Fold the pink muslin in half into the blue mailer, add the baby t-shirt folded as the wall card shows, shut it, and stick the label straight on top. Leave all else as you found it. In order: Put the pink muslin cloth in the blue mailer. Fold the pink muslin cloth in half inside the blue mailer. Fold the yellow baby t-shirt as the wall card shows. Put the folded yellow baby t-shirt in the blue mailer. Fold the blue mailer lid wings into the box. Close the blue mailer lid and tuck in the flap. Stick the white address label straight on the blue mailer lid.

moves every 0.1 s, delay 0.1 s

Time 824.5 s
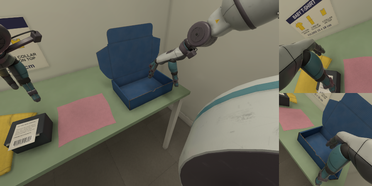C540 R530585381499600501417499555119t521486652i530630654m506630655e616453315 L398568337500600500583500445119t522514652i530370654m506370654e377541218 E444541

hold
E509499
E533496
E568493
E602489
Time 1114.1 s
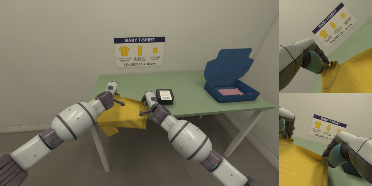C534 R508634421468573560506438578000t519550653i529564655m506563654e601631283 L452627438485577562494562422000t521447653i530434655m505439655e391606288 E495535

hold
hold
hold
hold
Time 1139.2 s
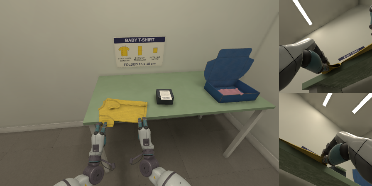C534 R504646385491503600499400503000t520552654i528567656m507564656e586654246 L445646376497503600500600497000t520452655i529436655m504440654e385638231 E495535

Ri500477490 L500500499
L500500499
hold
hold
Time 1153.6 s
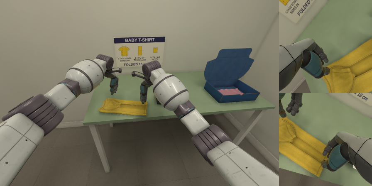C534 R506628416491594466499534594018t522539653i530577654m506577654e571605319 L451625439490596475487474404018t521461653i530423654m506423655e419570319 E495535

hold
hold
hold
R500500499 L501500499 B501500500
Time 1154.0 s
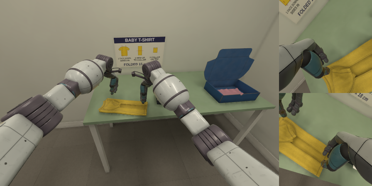C534 R506628416491594466499534594018t522539653i530577654m506577654e571604319 L451625439490596476487474404018t521461653i530423654m506423655e418570319 E495535

R501500497 L501500497 B503500500
R502500495 L501500496 B505500501
R502501494 L502501495 B506500501
R502500493 L502501493 B508500501
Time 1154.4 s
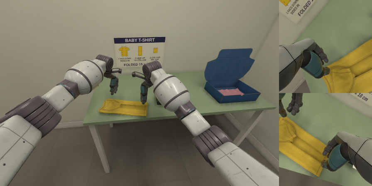C534 R507628414491594466499534594018t522539653i530577654m506577654e572606318 L452625437490596476487475404018t521461653i530423654m506423655e416571318 E495535

R502500491 L503500490 B510500501
R503500489500501500500 L503499489 B511500501
R503501487 L504501489 B512500502
R505500486 L504501487 B514501502
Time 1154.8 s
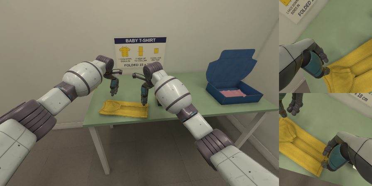C534 R508628410491594466499534594018t522539653i530577654m506577654e575609315 L453625433490597476487475404018t521461653i530423654m506423655e412574316 E495535

R505500485 L504500486 B515501502
R504501485 L505500485 B516500502
R504501484 L505501485499501500500 B516500502
R505499484e511505493 L505500484 B517500502
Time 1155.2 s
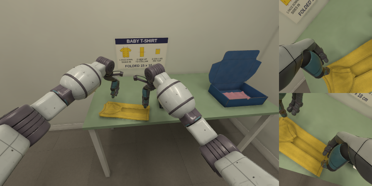C534 R510628404491594466499534594018t522539653i530577654m506577654e579612312 L455625427490597476487475404018t521461653i530423654m506423655e407577313 E495535

R505500483499501500500 L506500484 B517500502
R504499483 L505500484 B517500502
R504501483 L505501484 B517501502
R505500484 L505500484 B516501502
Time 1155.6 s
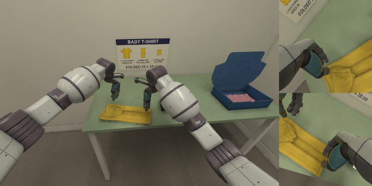C534 R512628396491594466500534594018t522539653i530577654m506577654e583615308 L457625420489596476486474404018t521461653i530423654m506423655e402580310 E495535

R505500485 L504500485500501500500e489501494 B515500502
R504500485 L504500486 B515500502
R504500485 L505499487 B514500502
R503500487500501500500 L504500488 B513500502
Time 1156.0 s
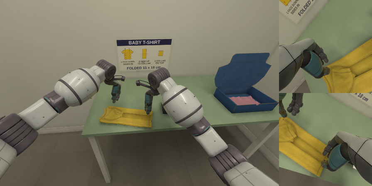C534 R514628391491594466500534594018t522539653i530577654m506577654e585618305 L459625415489597476485475404018t521461653i530423654m506423655e399580307 E495535

R503501489 L502501489 B511500502
R502500490 L502500491 B510500501
R502499492 L503499492 B508500501
R502499494 L503499494 B506500501
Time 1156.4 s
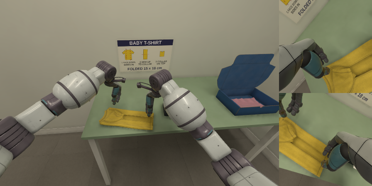C534 R515628386490594466501534594018t522539653i530577654m506577654e588620302 L461625410489597476485475404018t521461653i530423654m506423655e396582306 E495535

R502500495 L501500496 B505500501
L500500497
hold
hold
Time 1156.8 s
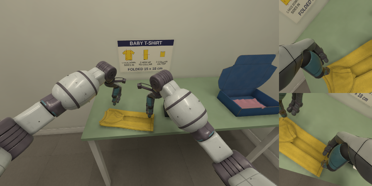C535 R516628385490594466501534594018t522539653i530577654m506577654e589620301 L461625409489596476485474404018t521461653i530423654m506423655e396582305 E495535

hold
hold
hold
R499500500501498500500 L499500500
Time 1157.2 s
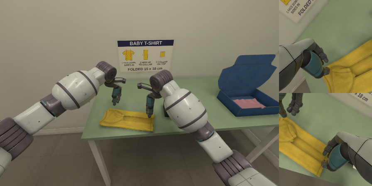C534 R515628385490594466501534594018t522539653i530577654m506577654e589620302 L461625409489596476485474404018t521461653i530423654m506423655e396582305 E495535

R498500500501495500500 L498500498501500499500
R497499500502493500500 L497500497502500499500
R496499500503491500500 L496500496502499499500
R496499500504489500500 L496500496502499499500
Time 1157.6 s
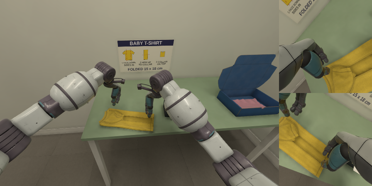C534 R514628385494595468492531595018t522539653i530577654m506577654e590620302 L460625408490597478486477404018t521461653i530423654m506423655e393583304 E495535

R496500500504487500500 L496501496502500498500
R496500500504487501500 L495501496502500498500
R495500500504487501500 L495501495502499499500
R494499499504487500500 L495500495503499499500
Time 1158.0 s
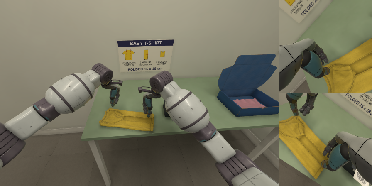C534 R513628385498596473477526594018t522539653i530577654m506577654e591620301 L458625407492598480486480403018t521461653i530423654m506423655e391585301 E495535

R495499499504487500500 L495501495503500498500
R495500500504487501500 L494501495502500498500
R495500500504487501500 L495502495502499498500
R495500500504488500500 L495501496502499499500
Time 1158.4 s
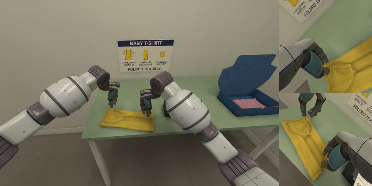C534 R511628385503598479457520588018t522539653i530577654m506577654e594619301 L456626404495599485486484402018t521461653i530423654m506423655e386587297 E495535

R495500500504488500500 L495501495502500499500
R495500499504487501500 L495501495503500498500
R495499499504487501500 L495502495503499498500
R495500499505487500500 L494502495502499498500
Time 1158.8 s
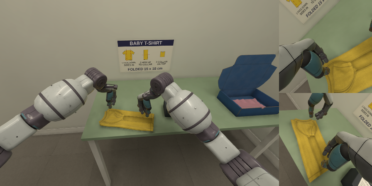C534 R509628385506599486441515580018t522539653i530577654m506577654e595618301 L454626402497599488487488402018t521461653i530423654m506423655e382588293 E495535

R495500500504487500500 L495501495502500499500
R495500500503487501500 L495502495502500499500
R495500500503487502500 L495502494502500499500
R495501500502487502500 L494503494502499499500
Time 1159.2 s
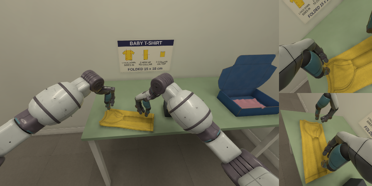C534 R507628385507599493427510568018t522539653i530577654m506577654e596618301 L452627400499600491487491401018t521461653i530423654m506423655e379590289 E495535

R495502500501487502500 L494503494502499499500
R494502501501487503500 L494504493502500500500
R494504501501487503500 L493505493502500500500
R494505500501487502500 L494505493502500500500
